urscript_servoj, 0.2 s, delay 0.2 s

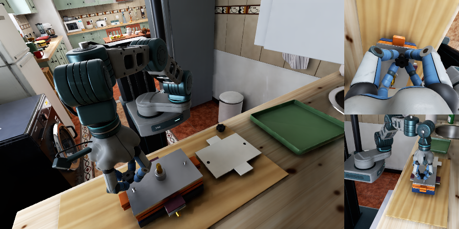R joints -48 99 39 50 -38 90 -159, 502 -209 125, 0 0 -100, -83 56 0, 28, tips 0 -23 157, 24 0 157, 0 25 157, -24 0 157. Torso joints 583. Base. Camera 798 -184 484, -76 31 -58, 45 89 -11
servoj([-0.8355, 1.7225, 0.6877, 0.8791, -0.6582, 1.5701, -2.7702])
rq_move(210)
set_thumb([0.000, -0.023, 0.157])
set_index([0.024, 0.000, 0.157])
set_middle([0.000, 0.025, 0.157])
set_ring([-0.024, 0.000, 0.157])
set_torso([0.583])
set_base([0.000, 0.000, 0.0000])

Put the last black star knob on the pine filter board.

servoj([-1.1775, 2.1394, 0.6640, 0.9084, -0.4468, 1.5687, -2.2012])
rq_move(234)
set_thumb([0.000, 0.000, 0.144])
set_index([-0.010, 0.000, 0.135])
set_middle([0.000, -0.010, 0.134])
set_ring([0.010, 0.000, 0.135])
set_base([0.000, 0.000, 0.0002])
